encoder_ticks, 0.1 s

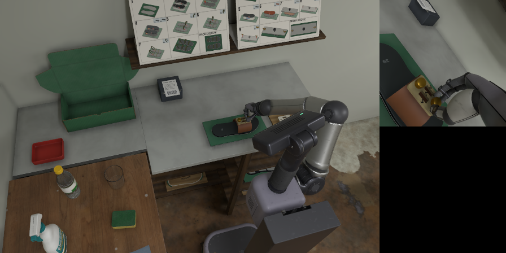R joints 159 18 20 120 -78 -25 70, 490 -95 94, -1 0 -100, 100 7 -1, 11, tips 13 27 104, 20 51 105, 5 52 104, -8 35 48. Torso joints 725. Base. Camera -339 448 1274, 57 -17 -80, -26 -97 2
3863,2257,2276,3413,1159,1766,2841,11,13,27,104,20,51,105,5,52,104,-8,35,48,725,0,0,2048

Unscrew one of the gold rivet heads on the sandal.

3748,2508,2403,3365,1260,1704,2307,0,14,36,101,19,46,104,5,48,103,-8,36,47,725,0,0,2048
